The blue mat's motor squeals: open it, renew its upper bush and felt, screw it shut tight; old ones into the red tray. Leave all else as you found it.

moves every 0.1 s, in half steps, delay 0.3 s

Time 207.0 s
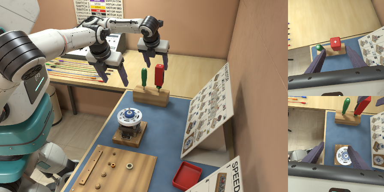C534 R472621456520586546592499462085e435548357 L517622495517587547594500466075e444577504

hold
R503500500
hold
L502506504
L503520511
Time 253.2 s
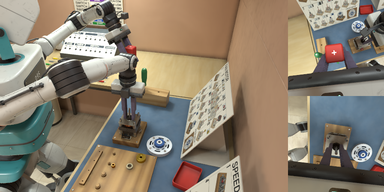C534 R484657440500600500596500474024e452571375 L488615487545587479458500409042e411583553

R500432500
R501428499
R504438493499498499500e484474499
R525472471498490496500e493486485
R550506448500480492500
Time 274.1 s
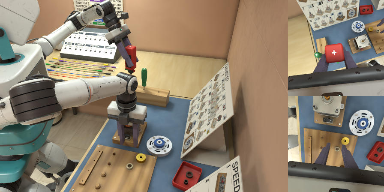C534 R485660400500600500596500473042e445569341 L488615487545587479457500409042e411583553

hold
hold
R499520499
R499540499e510526496
R499546499e513538493
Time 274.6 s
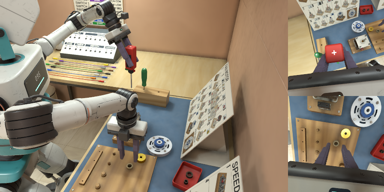C534 R485667392500600500596500473042e445574334 L488615487545587479458500409042e411584553

R500540497e510532496
R500528500
R500516500
R500506500
hold
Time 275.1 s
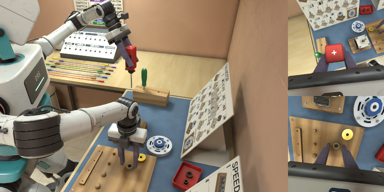C534 R485676392500600500596500473042e447580334 L488615487545587479458500409042e411583553

hold
R500500500500500500460
R500500500500500500460
R500500500500500500460
R500500500500500500471
hold
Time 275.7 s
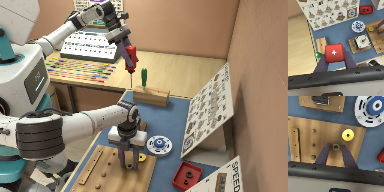C534 R485678392500600500596500473042e447582334 L488615487545587479458500409042e411583553

hold
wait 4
R499482499
R499462504
R499442521
R498428542
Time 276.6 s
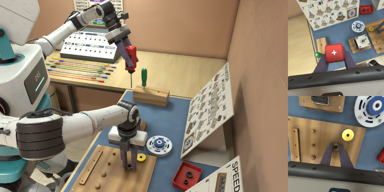C534 R485678392500600500596500473024e447582334 L488615487545587479458500409042e411583553

R497420569
R498418589e511458569
R497418596
R498420598
R498430600
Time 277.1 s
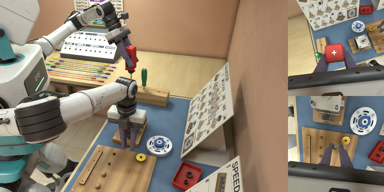C534 R485659403500600500596500473024e447575339 L488615487545587479458500409042e411583553

R497440605
R497456596
R496476579
R498502545
R502518516e502504513
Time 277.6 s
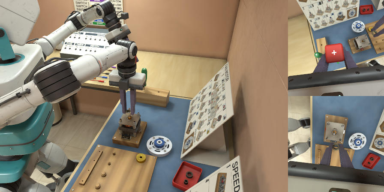C534 R484639432499600499596500473024e450567363 L488615487545587479458500409042e411583553

R501516501
hold
hold
hold
R501508499
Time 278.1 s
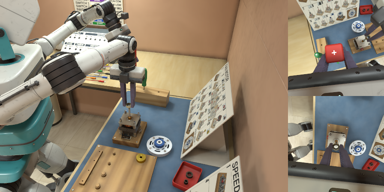C534 R484640440500600500596500473024e450567374 L488615487545587479458500409042e411583553

R503518497
R501532499
R500546500
R500556500
R500556500
R500542500
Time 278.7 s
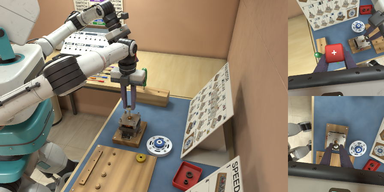C534 R484644440500600500596500473024e451569373 L488615487545587479458500409042e411583553

R500526500
R500512500
hold
hold
R500506500500500500532
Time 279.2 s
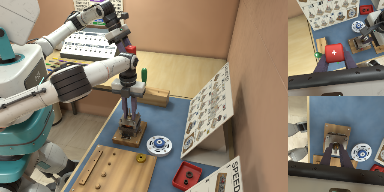C534 R484657440500600500596500473024e453574373 L488615487545587479458500409042e411583553

hold
hold
hold
hold
hold
hold
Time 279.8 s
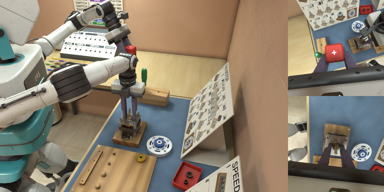C534 R484657440500600499596500473041e454574373 L488615487545587479458500409042e411584553

hold
R500482500
R500464500
R499444499
R500432497e484468499
R504440487e487472493
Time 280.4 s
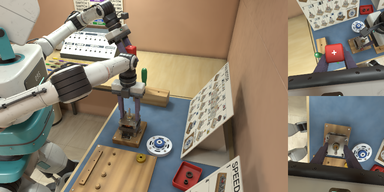C534 R484656440500600500596500473056e453574373 L488615487545587479458500409042e411583553

R508462472e492484479
R520494439e497496451
R529522406e501510426
R533542393e501520418
R533554396e500526425
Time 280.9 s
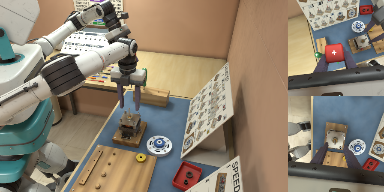C534 R485641437500600500596500473056e450567371 L488615487545587479458500409042e411583553

R528572410e501534438
R522586427e505540452
R517578444e505536466
R512556462e504526479
R505528480
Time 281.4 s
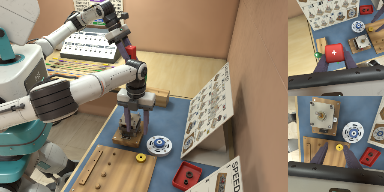C534 R494654410500600500596500473056e451573350 L488615487545587479458500409042e411584553

hold
hold
hold
R500500500
R500510500
R499530499
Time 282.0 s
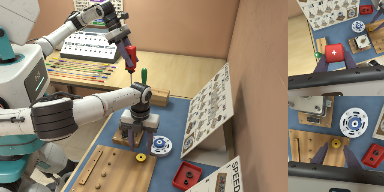C534 R496667401500600500596500473056e451579345 L488615487545587479458500409042e411583553

R499542499
R500544500
R500536500
R500522500
R499510501
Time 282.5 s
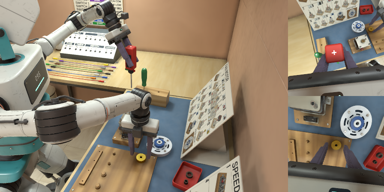C534 R496674401500600500596500473056e452582345 L488615487545587479458500409042e411583553

hold
R500500500
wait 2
R500500500500500500460
R500500500500500500460
R500498500500500500460
hold
R500500500500500500460
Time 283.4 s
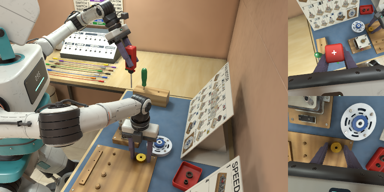C534 R496678401500600500596500473056e453585346 L488615487545587479458500409042e411583553

R499500499500500500490
R499500499500500500490
R500500500500500500490
hold
hold
hold
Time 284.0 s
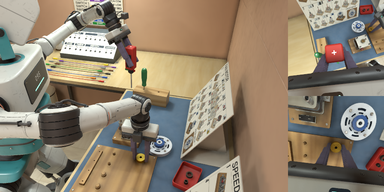C534 R496678401500600500596500473038e453585345 L488615487545587479458500409042e411583553

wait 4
R500484500
R499466501
R496440513
R491422524e490460513
R487408543e491452527
R481404557e492454537
